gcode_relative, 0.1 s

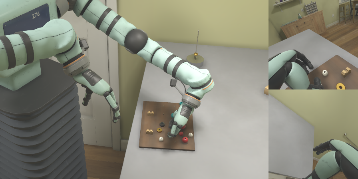R 483 -146 308, 0 0 -100, 100 0 0, 81, tips 13 -10 103, 18 89 104, 3 90 105. L 544 132 43, -40 -17 -90, -39 92 0, 14, tips 14 -21 90, 14 -58 91, 5 -37 62. Base. Camera 923 -671 875, -44 67 -60, 84 55 0

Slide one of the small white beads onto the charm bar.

T1 G91 G1 X0.0 Y-0.4 Z0.0
T2 G91 G1 X1.2 Y-2.2 Z-0.3 A0.0 B0.0 C-0.3 S14.4
